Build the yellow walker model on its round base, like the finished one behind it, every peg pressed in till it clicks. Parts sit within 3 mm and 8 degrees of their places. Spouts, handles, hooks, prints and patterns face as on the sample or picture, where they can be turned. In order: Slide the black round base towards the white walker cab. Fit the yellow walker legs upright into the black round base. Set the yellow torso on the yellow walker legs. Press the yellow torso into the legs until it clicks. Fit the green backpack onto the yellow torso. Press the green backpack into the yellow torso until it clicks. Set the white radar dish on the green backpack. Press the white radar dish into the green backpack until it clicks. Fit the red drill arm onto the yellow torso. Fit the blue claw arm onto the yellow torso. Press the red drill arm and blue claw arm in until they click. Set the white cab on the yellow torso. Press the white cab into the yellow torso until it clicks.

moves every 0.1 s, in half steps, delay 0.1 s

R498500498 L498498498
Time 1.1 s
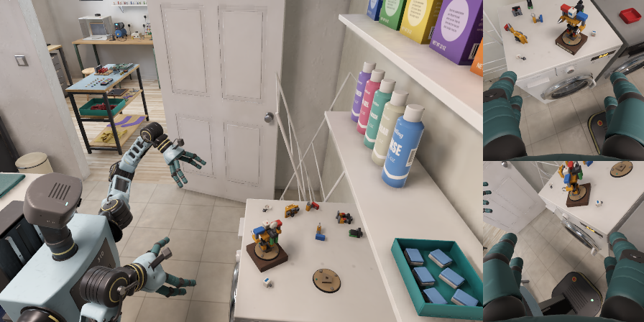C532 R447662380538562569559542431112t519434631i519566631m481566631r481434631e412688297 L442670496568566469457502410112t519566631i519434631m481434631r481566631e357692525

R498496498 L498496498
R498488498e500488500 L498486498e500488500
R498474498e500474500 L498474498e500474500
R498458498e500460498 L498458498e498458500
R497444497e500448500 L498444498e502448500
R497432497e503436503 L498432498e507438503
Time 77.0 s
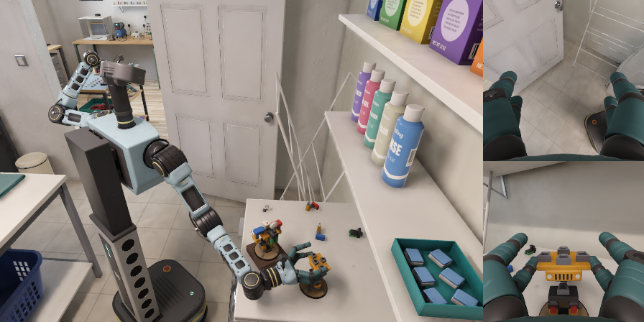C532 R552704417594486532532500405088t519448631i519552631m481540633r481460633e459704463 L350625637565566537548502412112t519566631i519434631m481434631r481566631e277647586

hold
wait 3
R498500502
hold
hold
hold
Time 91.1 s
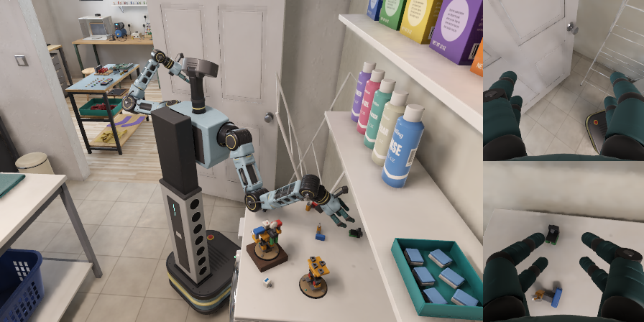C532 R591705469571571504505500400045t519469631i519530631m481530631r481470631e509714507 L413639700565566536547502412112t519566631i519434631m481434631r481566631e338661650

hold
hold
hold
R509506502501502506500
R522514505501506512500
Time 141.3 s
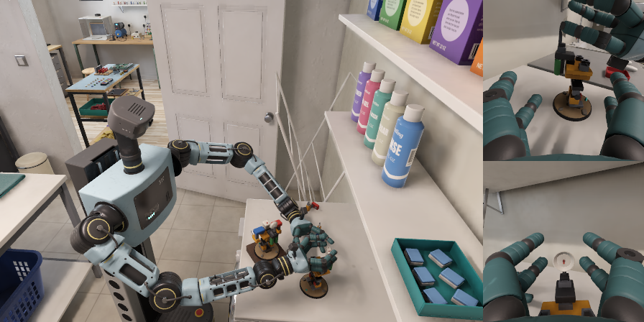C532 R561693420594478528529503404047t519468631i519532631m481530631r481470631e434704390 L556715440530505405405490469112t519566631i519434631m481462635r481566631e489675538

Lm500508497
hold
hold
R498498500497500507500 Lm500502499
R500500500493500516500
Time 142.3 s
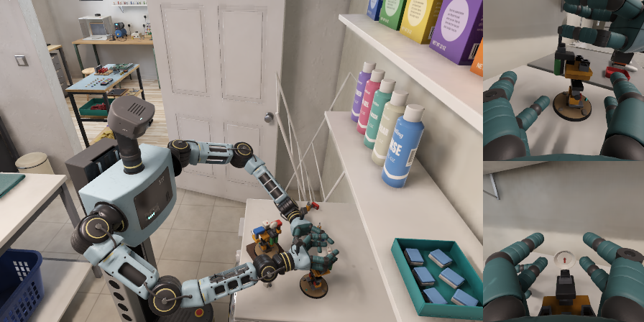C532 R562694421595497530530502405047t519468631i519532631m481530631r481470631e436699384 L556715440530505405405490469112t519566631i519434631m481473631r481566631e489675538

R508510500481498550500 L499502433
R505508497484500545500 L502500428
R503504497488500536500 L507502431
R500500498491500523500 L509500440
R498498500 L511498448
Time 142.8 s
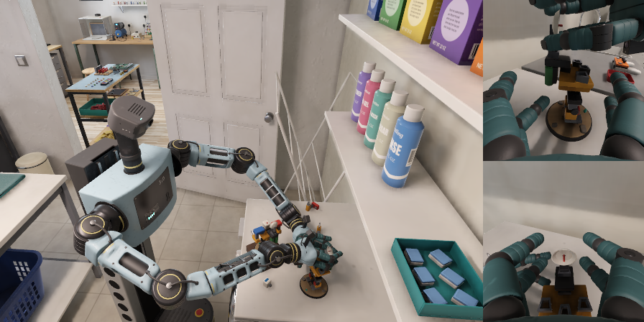C532 R565697421591529529530500405047t519468631i519532631m481530631r481470631e443681377 L557715428530505405405490470112t519566631i519434631m481473631r481566631e491677529

L508496463
L505492476
hold
hold
hold
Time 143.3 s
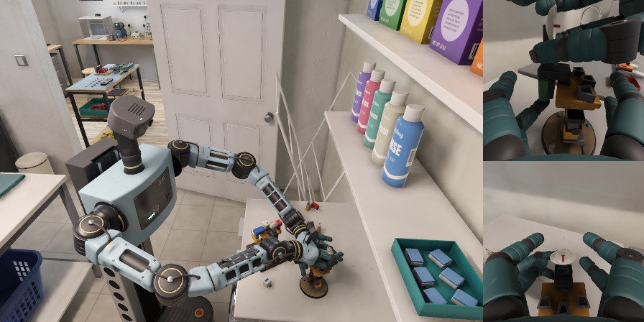C532 R565697421590534528530500405047t519468631i519532631m481530631r481470631e444678377 L559715421530505405405490470112t519566631i519434631m481473631r481566631e492678521

hold
hold
hold
R496500501
L494498499
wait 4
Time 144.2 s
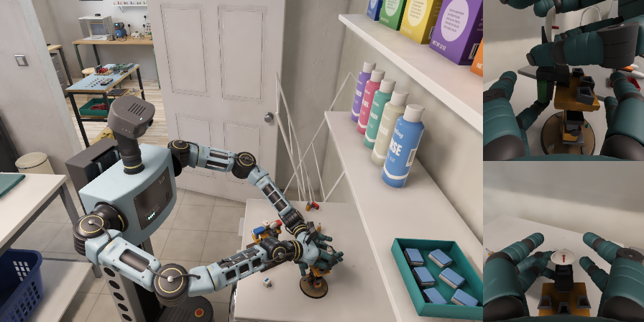C532 R565697422590534528530500405047t519468631i519532631m481530631r481470631e444678377 L559715421530505405405490469112t519566631i519434631m481473631r481566631e492678521

Rm500486500r500513501
hold
Rm500486499r500513500
Rm500485498r500515498
Rm500487498r500514497
Rm500490498
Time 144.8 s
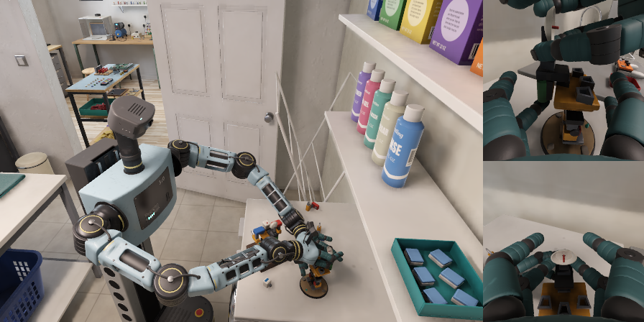C532 R565697422590534528530500405047t519468631i519532631m481516631r481482632e444678377 L559715421530505405405490469112t519566631i519434631m481473631r481566631e492678521

Rm500490497r500509497
Rm500486495r500514495
Rm500483493r500516494
Rm500482492r500517493
Rm500481490r500518492
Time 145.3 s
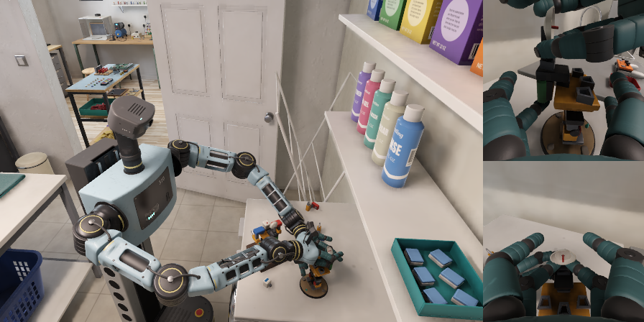C532 R565697422590534528530500405047t519468631i519532631m481509631r481490631e444678377 L559715421530505405405490469112t519566631i519434631m481473631r481566631e492678521

Rm500481490r500520490
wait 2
R496502501 L498496500
R496506501 L498494500
R496512501 L498488500
R496518501 L496486501500500502500
R496526501 L498482500
R496530499500500502500m500495497r500506497 L498478500
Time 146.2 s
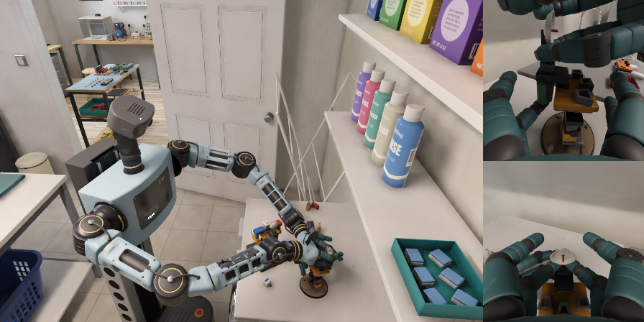C532 R565697422590533528530500405047t519468631i519532631m481509631r481491631e444678378 L559714421530506405405490469112t519566631i519434631m481472631r481566631e492678522

R496532499m500491496r500510496 L500478500m500503500
Rm500488494r500513494 Lm500505500
Rm500483492r500517492 Lm500507500
Rm500481490r500519490 Lm500509499
Lm500510498
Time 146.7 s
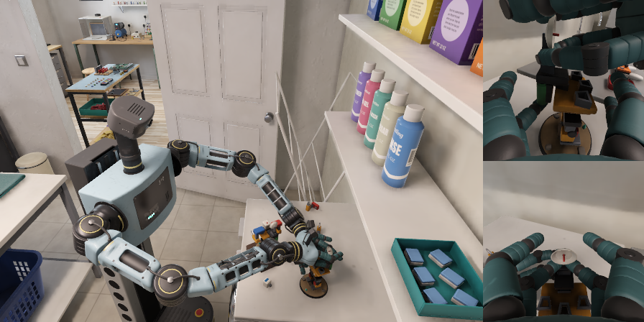C532 R565698422590532529530500405047t519468631i519532631m481509630r481491630e444679378 L558713421530506405406487469112t519566631i519434631m481471632r481566631e492677522

Lm500511497
hold
R496532499 L498480498m500511496
R496536499 L498476498
R496538499 L498474498m500511496
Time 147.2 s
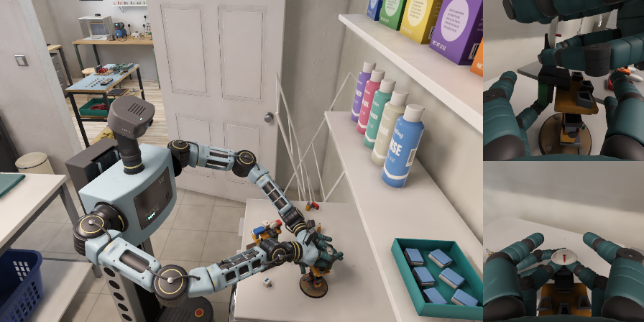C532 R565697422590532529530500405047t519468631i519532631m481509630r481492630e444679377 L559713421530506405406486469112t519566631i519434631m481473631r481566631e492677522

R496540499 L497472497
Lm500512497
Rm500493498r500504499 L500472498m500514497
R496498501500500500500m500489497r500507499 L498498500500500500500
Rm500487497r500510498
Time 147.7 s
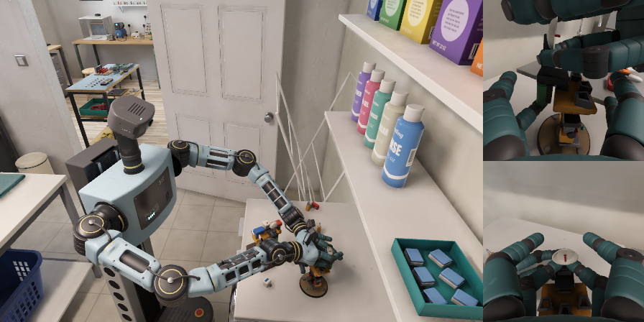C532 R565697422590532529531500405047t519468631i519532631m481511630r481491630e444679378 L558713421530507405406485469112t519566631i519434631m481471631r481566631e492676523

Rr500513497 L496500499
Rm500484495r500515495
R496506501m500482492r500518492
hold
R496508499 L496504499503500493500m500508498
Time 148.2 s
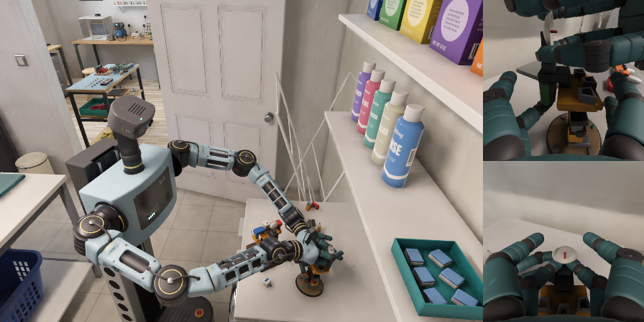C532 R565696422590532529531500405047t519468631i519532631m481510632r481492632e444679377 L559713421530506405406485469112t519566631i519434631m481479630r481566631e492676523

R496508499500500502500 L496508499504500489500
R495508497 L496514499503500487500
R497508497499500504500 L496518499
L496516499503500493500
hold
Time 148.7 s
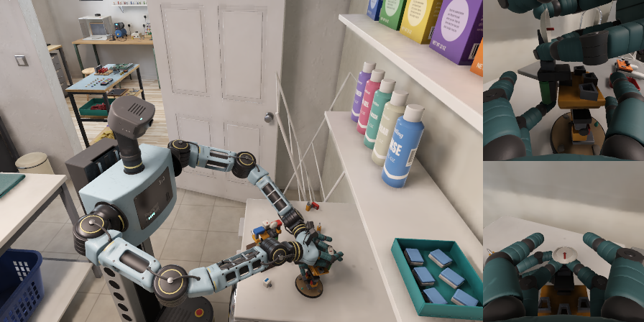C532 R565697422590533529531500405047t519468631i519532631m481510632r481492632e444679377 L559715421530505405405490469112t519566631i519434631m481482629r481566631e492678522

hold
hold
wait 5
L500500500
hold
hold
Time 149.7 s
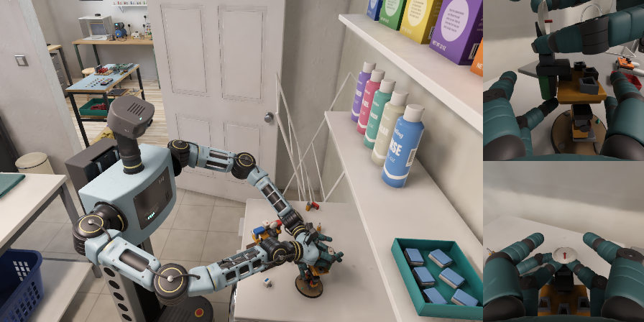C532 R565697422589534529531500405047t519468631i519532631m481510632r481492632e444678378 L558716421531506405405491469112t519566631i519434631m481486628r481566631e492679521

hold
Rm500506500r500496500
Rm500511499r500490499
Rm500509498r500491498
Rm500510499r500491498 L498498498
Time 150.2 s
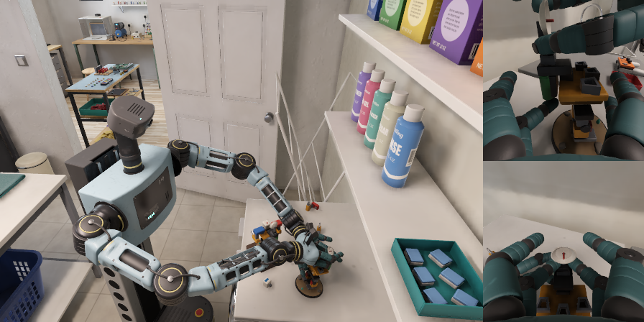C532 R565697422589534529531500405047t519468631i519532631m481515632r481488631e444678378 L559716421531506405405491469112t519566631i519434631m481486628r481566631e492679521

R496502501m500510501r500490499
Rm500506501r500485500
Rm500503501r500483502
Rr500494502
Rr500501501
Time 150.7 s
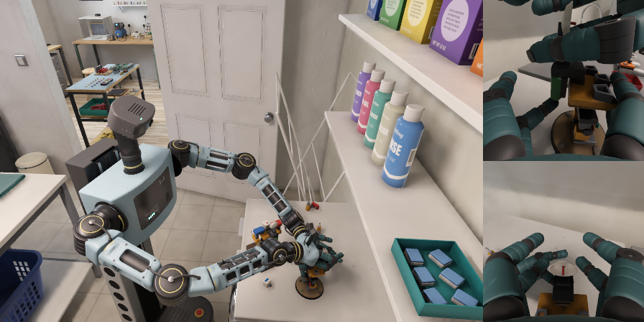C532 R565698422589534529531500405047t519468631i519532631m481525632r481470631e444678378 L559716421531506405405491469112t519566631i519434631m481486628r481566631e492679521

Rm500500499r500505500
Rr500504500
hold
Rm500501500
hold
R494498499 L497498503
R487496499 L493498514
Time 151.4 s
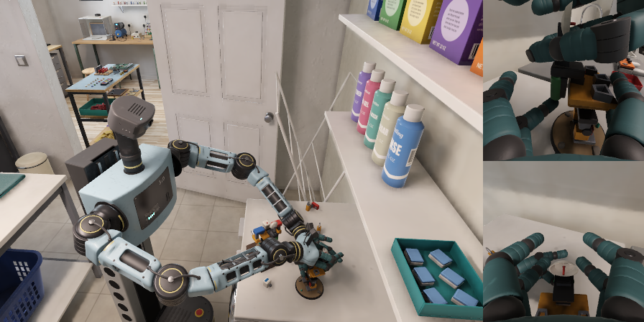C532 R565698422589534529531500405047t519468631i519532631m481525631r481474631e444678378 L559716421531506405405491469112t519566631i519434631m481486628r481566631e492679521

R480494494502500498500 L488496529
R472498492504502489500 L484494555
R465504490507500478500 L486492581
R467508491508500473500 L494492606
R473510492508500473500 L504492618
